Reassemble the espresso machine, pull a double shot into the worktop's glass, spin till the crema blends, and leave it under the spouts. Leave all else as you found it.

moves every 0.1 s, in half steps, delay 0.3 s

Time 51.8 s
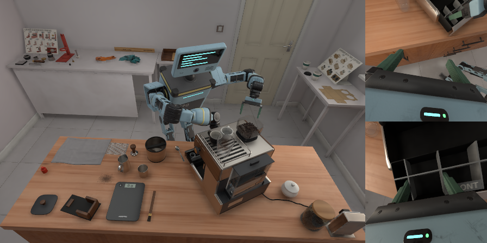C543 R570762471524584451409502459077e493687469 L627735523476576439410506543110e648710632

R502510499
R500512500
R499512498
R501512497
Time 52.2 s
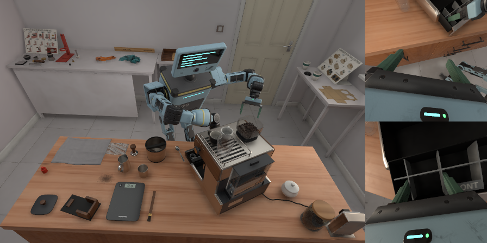C543 R571765470524584451409502459077e494689468 L627735523476576439410506543110e648710632

R502512499
R500498500
hold
hold
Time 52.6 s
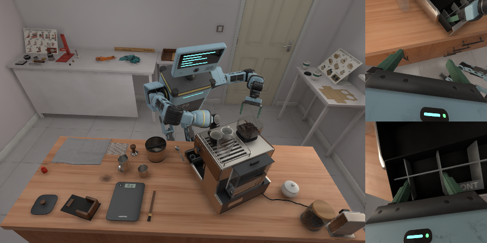C543 R571767470523584450409501459077e494690468 L627734523476576439410506543110e648710632

hold
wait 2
R501502502500500500517
hold
R500500500
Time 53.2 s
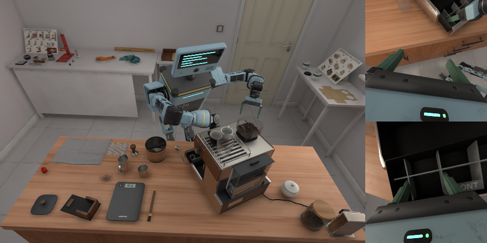C543 R571767470524584451409502459077e494690468 L627735523476576439410506543110e648710632

hold
R500498500
R498490505
R494478514499500498496
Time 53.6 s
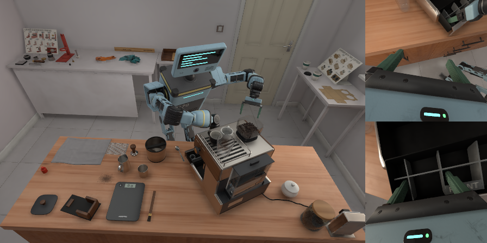C543 R571767470523584451409501459094e494690468 L627735523476576439410506543110e648710632

R488460524
R482440531499498498468
R482422527497496499500e480446510 Le501500502
R482410518493496499474
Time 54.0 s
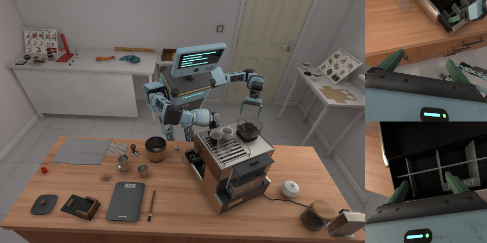C543 R570763472524584451409502459090e494689468 L627735523476576439410506543110e648710632

R479404508492494497500
R475404495489492497500
R468406481488492495500e436448506
R461410473488492495500
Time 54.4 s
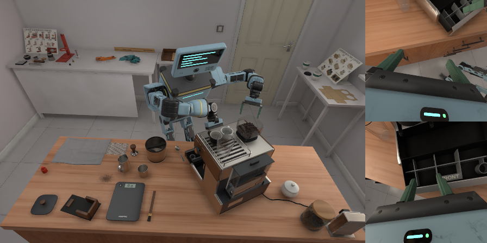C543 R566746478527581448410502456050e489678470 L627735523476576439410506543110e648710632

R452420464488490495500
R444430457488490495500
R436438450490492494500
R431448448490492494500e390504500
